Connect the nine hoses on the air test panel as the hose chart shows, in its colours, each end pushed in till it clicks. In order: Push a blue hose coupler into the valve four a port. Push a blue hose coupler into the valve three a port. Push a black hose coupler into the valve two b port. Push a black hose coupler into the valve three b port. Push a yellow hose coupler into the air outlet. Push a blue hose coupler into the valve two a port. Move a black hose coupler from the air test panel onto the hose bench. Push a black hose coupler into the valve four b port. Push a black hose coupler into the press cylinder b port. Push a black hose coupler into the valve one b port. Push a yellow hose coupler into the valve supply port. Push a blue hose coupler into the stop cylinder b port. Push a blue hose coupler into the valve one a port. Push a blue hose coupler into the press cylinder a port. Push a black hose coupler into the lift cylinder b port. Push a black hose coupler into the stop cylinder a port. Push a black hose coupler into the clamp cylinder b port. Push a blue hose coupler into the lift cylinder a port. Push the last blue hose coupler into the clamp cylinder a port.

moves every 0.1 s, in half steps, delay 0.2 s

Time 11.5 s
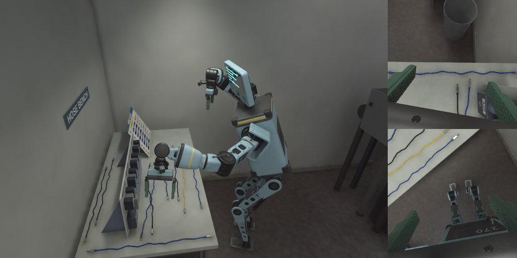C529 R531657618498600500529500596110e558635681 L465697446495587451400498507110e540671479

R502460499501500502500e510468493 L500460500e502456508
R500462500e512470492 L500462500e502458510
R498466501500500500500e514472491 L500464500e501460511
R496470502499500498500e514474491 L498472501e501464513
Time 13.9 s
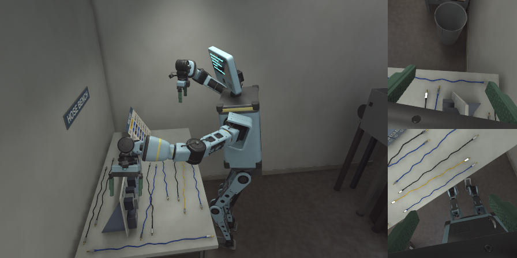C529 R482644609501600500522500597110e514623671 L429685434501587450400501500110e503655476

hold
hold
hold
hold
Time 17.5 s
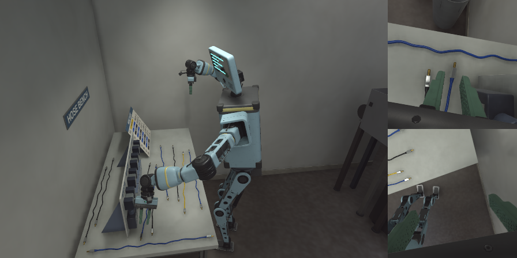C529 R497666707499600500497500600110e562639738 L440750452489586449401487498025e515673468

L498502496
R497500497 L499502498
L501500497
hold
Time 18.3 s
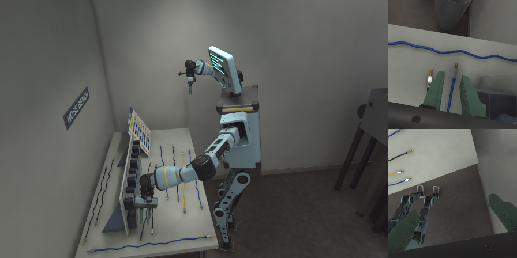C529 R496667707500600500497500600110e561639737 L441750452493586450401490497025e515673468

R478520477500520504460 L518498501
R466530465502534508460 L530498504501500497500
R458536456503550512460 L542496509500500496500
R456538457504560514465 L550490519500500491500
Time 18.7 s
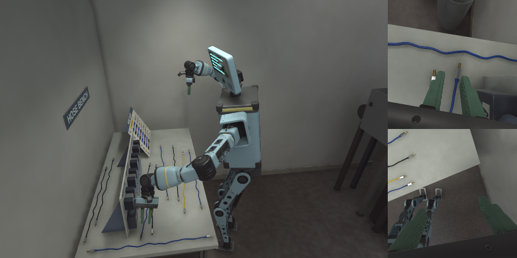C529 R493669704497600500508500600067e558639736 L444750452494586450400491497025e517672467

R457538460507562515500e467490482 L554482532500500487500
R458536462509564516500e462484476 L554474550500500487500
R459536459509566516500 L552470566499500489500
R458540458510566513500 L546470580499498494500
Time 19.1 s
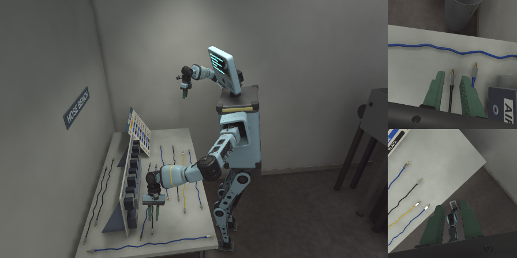C529 R483678695489599508550498587025e551637732 L455747458500587450400498497025e523669463

R457540458511564510500 L536476587500494496500
R456538457513564509500 L522478596501492497500
R458538456515564509500 L511482601500492500500
R461538458514564507500e430494429 L502486600500492500500
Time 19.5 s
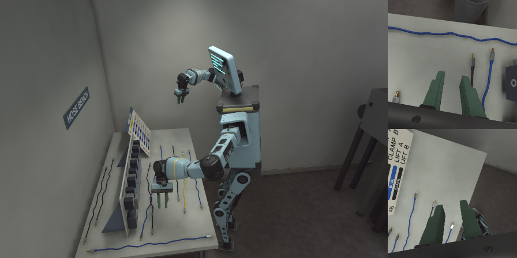C529 R474686685488596523585498553025e536636722 L464740475504586450400502495025e522669464

R466536460515564504500 L498488600502490499500e440508537
R466534460517564503500 L494488602500490500500
R467532458517564503500 L492488603500490500500
R467540456515560500500e445514404 L492494598500490500500
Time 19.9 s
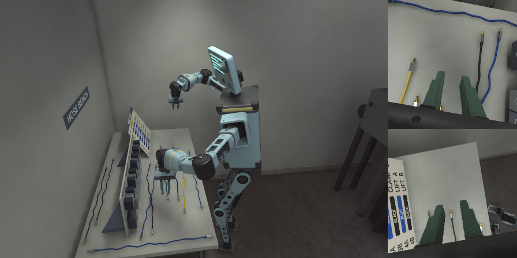C529 R465694675501592540600498501025e521636705 L464736500507587450401502488025e510671471

R467536456513554499500e450516402 L491492586500490500500
R473526464511538499500 L494494562e458496542
R481522473506522499500 L497498541502496499500e471486529
R491510489503510501500 L497496521
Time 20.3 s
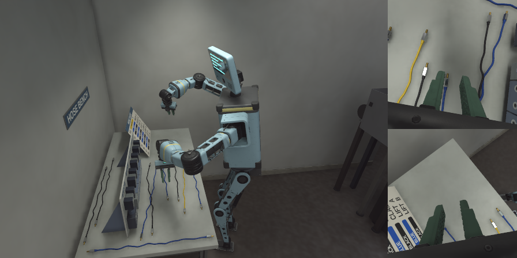C529 R458702666519587545593499463025e510640685 L463735518511586451402503482025e498673482

hold
R500500500
hold
hold
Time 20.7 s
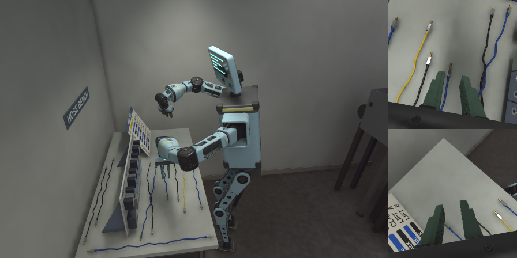C529 R457704665521587545591500458025e509642682 L462735521512587452402502481025e496672484

hold
B500501505
B501502516
B502505530
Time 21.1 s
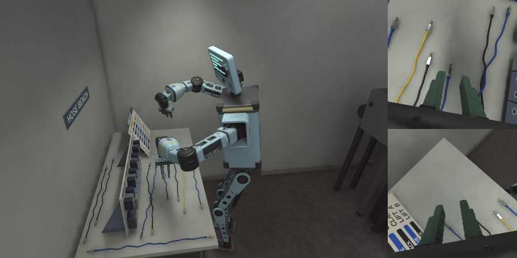C529 R457704664521587545591500459025e508642682 L463735520512587452402503480025e497672483

B502507544
B503509556
B503510565
B503512571
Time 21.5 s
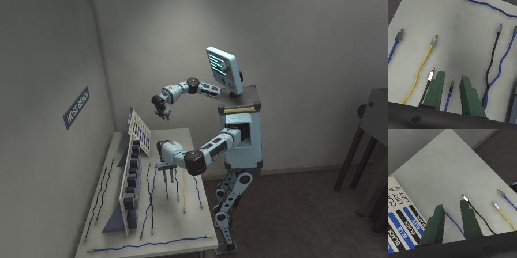C529 R448704646515587547596500470025e497642670 L472735505518587453405503469025e510672472

B504512572
B504511570
B503510566
L501500502 B502509557
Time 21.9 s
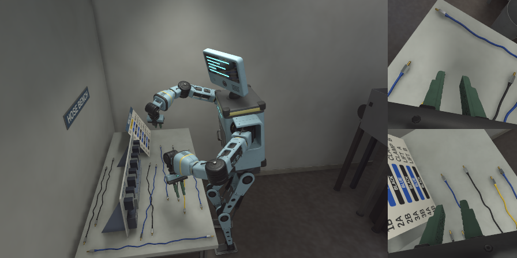C529 R438703613504587550600500492025e481642647 L492735480527587459414502449025e537672456

B502507545
B502505533
B501503518
hold
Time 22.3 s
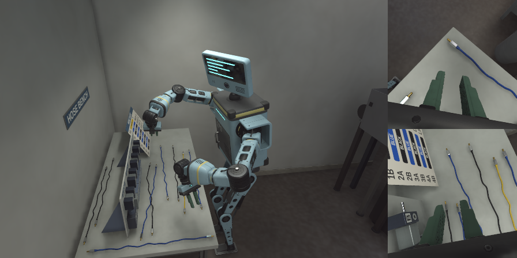C529 R436703589497587550600500507025e474642630 L510735465533587463423502437025e556672449

hold
hold
hold
hold
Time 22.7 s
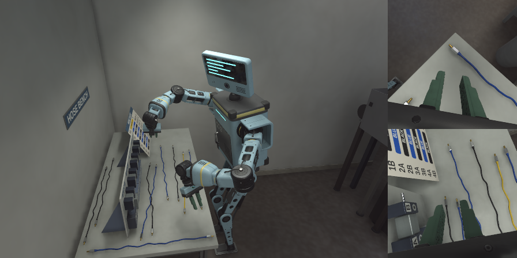C529 R436703589497587550600500507025e474642629 L510735465533587463423502436025e557672449

R506516499
R514536502501498502500
R527562505501496502500
R535582504499496503500
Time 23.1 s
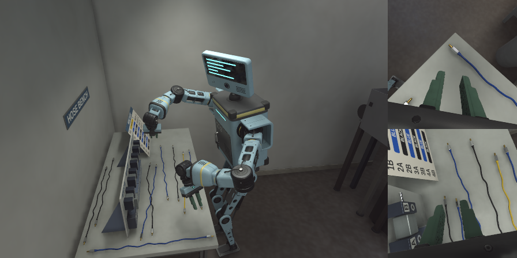C529 R438709589495587550600501508025e473643630 L510735465533587463423503436025e557672449

R528600503
R509608500500498500500
R488612497500500500500
R471606494499502498500
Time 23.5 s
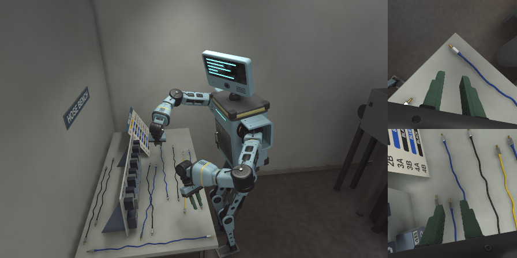C529 R443728590494587550600501510025e471653630 L510735465533587463423503436025e557672449

R466598494499504498500
R472582496500504500500
R483560497500502500500
R492536497
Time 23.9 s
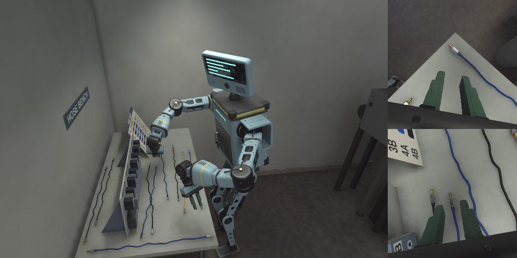C529 R437749589496587550600500507025e473669623 L510735465533587463423503436025e557672449

R497514499
hold
hold
hold
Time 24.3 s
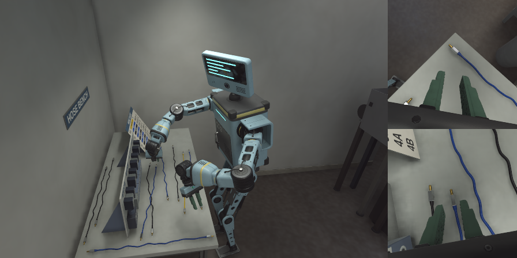C529 R436754588496587550600500507025e474672621 L510735465533587463423502436025e557672449

R499510503
R498520505
R498536510
R497544512
R497546512
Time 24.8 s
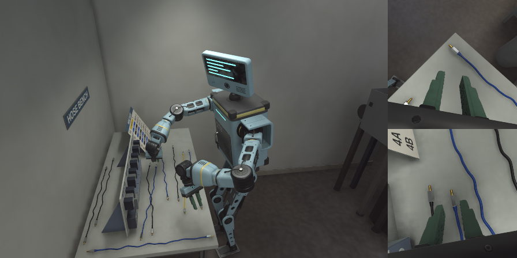C529 R436758590496587550600500507025e474675621 L510735465533587463423503436025e557672449

R496542511
R497536508
R500528504
R501520502
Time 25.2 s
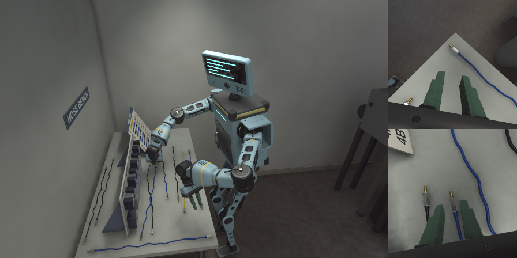C529 R435767592496587550600500507025e476681620 L510735465533587463423503436025e557672449

R501514502
hold
R498502501
R498500501500500500475
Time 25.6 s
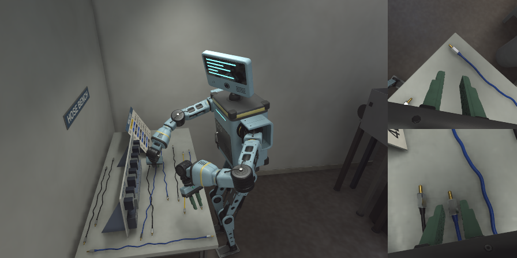C529 R435770592496587550600500507025e476683620 L510735465533587463423503436025e557672449

hold
hold
hold
hold
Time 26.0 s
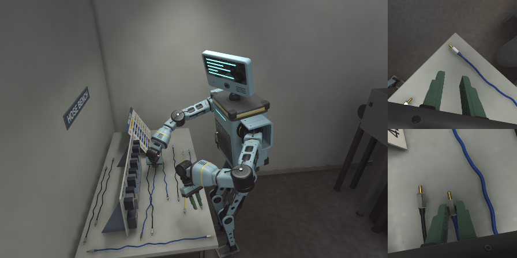C529 R435770593496587550600500507014e476684620 L510735465533587463423503436025e557672449

hold
R502492504500498500500
R503478507500496500500
R504458514500494500500
R507438519502492499500
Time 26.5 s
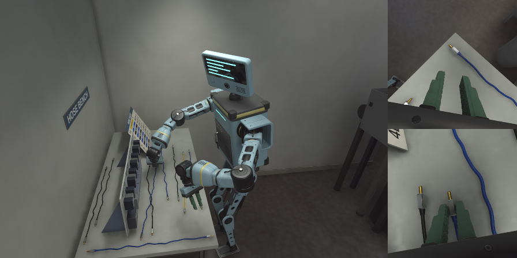C529 R436768593495587550600500509014e475681622 L510735465533587463423503436025e557672449

R510414526502488499500e477418550
R511392534503482501500
R511374539504480500500
R515366542508478498500
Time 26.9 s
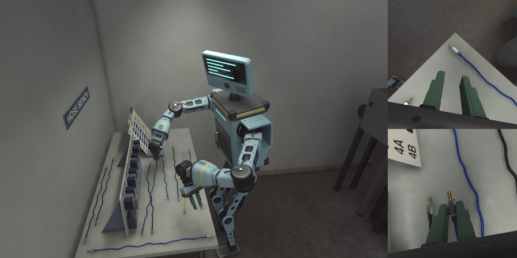C529 R438747600488586550598501521014e470664633 L510735465533587463423502436025e557672449

R513360542510476502500
R510358541512474503500
R510354541513472505500
R508356542513472505500e532406551
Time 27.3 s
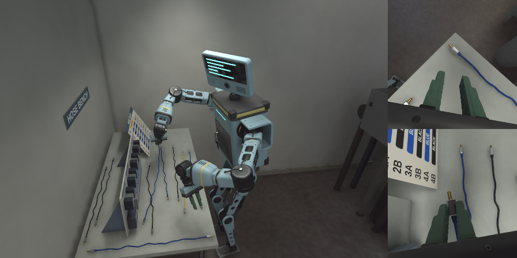C529 R440720608479583552593501537014e471643647 L510735465533587463423503436025e557672449

R505354544514472507500e539408552
R502356543514472507500e543420555
R500358544515470509500e546430558
R497356546516470510500e554432561
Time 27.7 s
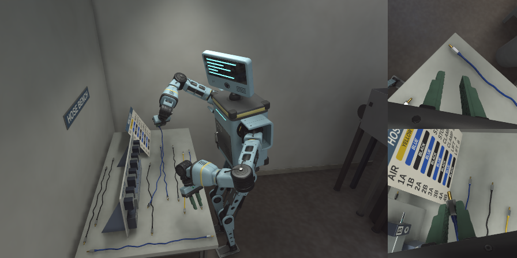C529 R441689617463576553583501556014e479624659 L510735465533587463423503436025e557672449

R492358550515470513500
R487360552513470514500
R480364558513468514500
R474370563513470514500e557480575
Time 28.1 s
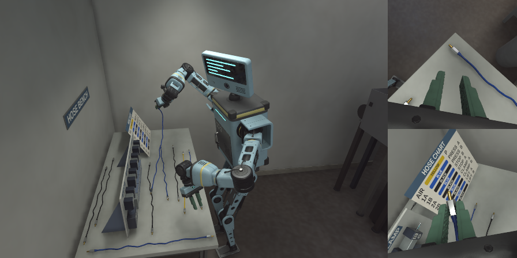C529 R439658627445567550568501574014e491612674 L510735465533587463423503436025e557672449

R465378571511470515500e557490575
R458386581509470516500e548512581
R451404589508472512500e523544579
R445418596505476511500e508560571
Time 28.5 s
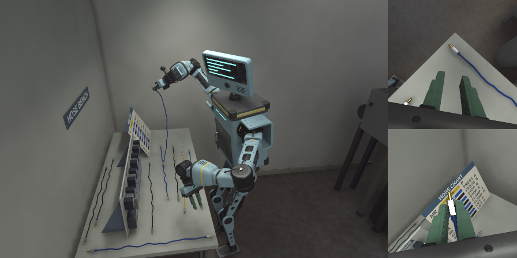C529 R432631643428556540549500587014e503611691 L510735465533587463423503436025e557672449

R439434601504478509500e502566563
R439456601503480507500e504560551
R440478598502482504500e502560543
R441498596501484502500
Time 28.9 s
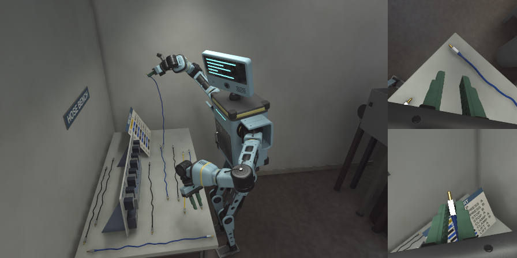C529 R418616667418551527532500595014e505623704 L510735465533587463423503436025e557672449

R446522584500486500500
R455542569498486496500
R466568546499486494500
R479584525498486492500
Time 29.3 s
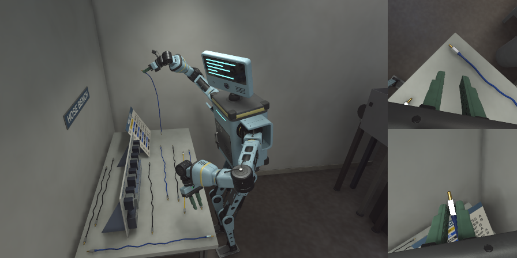C529 R407623684417553518522500598014e506634711 L510735465533587463423502436025e557672449

R491598500498486492500
R502602475499486489500
R515602451499486489500
R525600431499488489500e507520510
